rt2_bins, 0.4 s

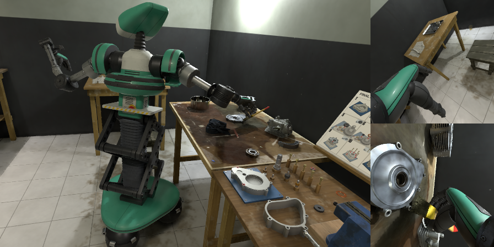R 346 -651 65, -26 -69 -68, 93 -35 0, 37, tips 14 20 124, 20 71 125, 4 72 125, -13 66 122, -28 67 109. L 242 677 228, 0 0 -100, -100 0 0, 96, tips 15 12 123, 21 -106 124, 4 -106 125, -13 -107 122, -28 -104 102. Base. Camera -1135 -585 581, 89 22 -39, 27 -96 6

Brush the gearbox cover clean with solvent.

0 132 183 144 128 128 128 196 128 128 128 128 128 128 128 128 128 128 128 128 128 128 128 128 128 128 128 128 128 0 128 128 128 128 128 128 128 128 128 128 128 128 128 128 128 128 128 128
